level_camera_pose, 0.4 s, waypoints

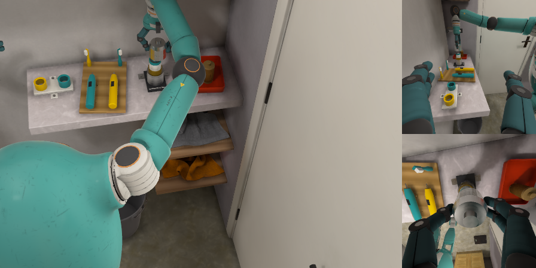R -73 1187 1240, 0 100 0, 99 0 13, 49, tips 0 -33 145, 12 33 146, -12 34 147. L -552 1142 1086, 99 7 12, 11 6 -99, 126, tips 0 75 145, 12 -74 147, -12 -74 147. Base. Camera 1357, 5 80 60, 100 -6 0
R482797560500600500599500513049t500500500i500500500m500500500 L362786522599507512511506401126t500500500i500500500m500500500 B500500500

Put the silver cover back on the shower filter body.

R479799560500600500596500528034t500534487i500472492m500471492
